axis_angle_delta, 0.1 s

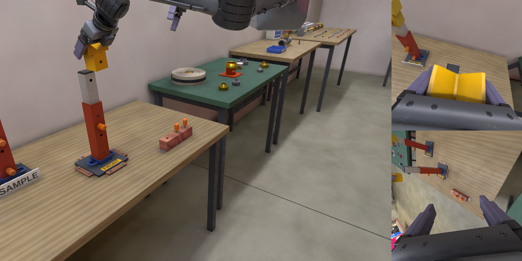R 422 -228 480, 31 53 -79, -10 -81 -58, 94. L 679 297 449, 54 -47 -70, -60 -80 7, 84. Base. Camera 391 1250 629, -5 -89 -45, -100 6 1

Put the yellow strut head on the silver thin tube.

right position: 0.0 0.0 0.0
left position: 3.2 -2.3 2.2; rotation: 0.85 -0.49 -0.22 2.3; gripper: 7.4
base: 0.0 0.0 0.0
